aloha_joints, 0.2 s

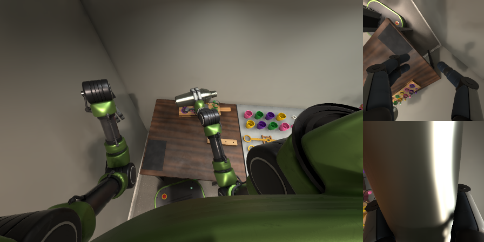R joints 1 -12 125 0 -63 -1, 594 -229 290, 100 -1 0, 0 0 100, 35, tips 0 -36 143, 12 16 143, -12 17 143. L joints -8 19 124 -22 -106 -160, 536 197 322, 0 0 -100, 90 43 1, 56, tips 0 37 146, 12 -35 146, -12 -35 146. Torso joints 716. Base. Head -15 60. Camera 98 -22 884, 48 -13 -87, -27 -96 0
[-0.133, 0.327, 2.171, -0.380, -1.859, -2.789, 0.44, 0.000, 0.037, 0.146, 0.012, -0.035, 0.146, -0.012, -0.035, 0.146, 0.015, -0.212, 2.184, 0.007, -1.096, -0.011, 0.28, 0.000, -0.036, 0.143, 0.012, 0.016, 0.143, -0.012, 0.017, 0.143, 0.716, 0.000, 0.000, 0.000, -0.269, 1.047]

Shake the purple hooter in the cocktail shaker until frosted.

[-0.137, 0.327, 2.171, -0.383, -1.860, -2.788, 0.44, 0.000, 0.037, 0.145, 0.012, -0.036, 0.146, -0.012, -0.036, 0.146, -0.127, -0.216, 2.191, 0.009, -1.108, -0.005, 0.16, 0.000, 0.000, 0.132, 0.012, -0.009, 0.132, -0.012, -0.013, 0.129, 0.716, 0.000, 0.000, 0.000, -0.268, 1.047]
